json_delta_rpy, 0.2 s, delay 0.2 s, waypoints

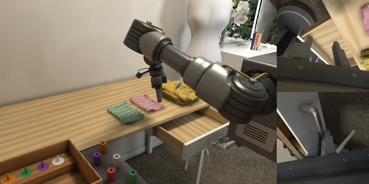R 329 -154 717, 70 20 -68, -70 -1 -72, 10. L 549 95 932, -15 -15 -98, 70 -71 0, 47. Base. Camera -209 811 1392, 73 -56 -39, -60 -80 4

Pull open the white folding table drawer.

{"right": {"position": {"x": -6.2, "y": 3.8, "z": -2.0}, "rotation": {"roll": 0.2, "pitch": 0.9, "yaw": 0.7}, "grip": 0.00}, "left": {"position": {"x": -0.5, "y": 0.3, "z": 0.6}, "rotation": {"roll": 0.0, "pitch": -0.1, "yaw": 0.0}}}
